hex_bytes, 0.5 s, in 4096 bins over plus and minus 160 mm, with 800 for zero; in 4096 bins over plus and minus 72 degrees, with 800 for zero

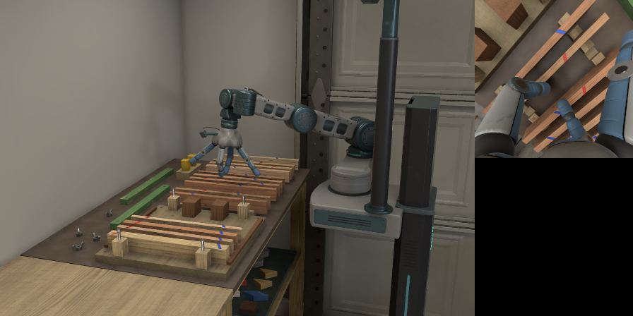R -57 555 1780, -13 99 -7, 31 10 95, 25, tips 0 -22 158, 124 0 138, 0 22 158, -124 0 138. Base. Camera 679, 0 27 96, 100 1 0

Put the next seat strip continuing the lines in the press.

805C897AB8618687F8D84800800800800800800800800800800800800800800800
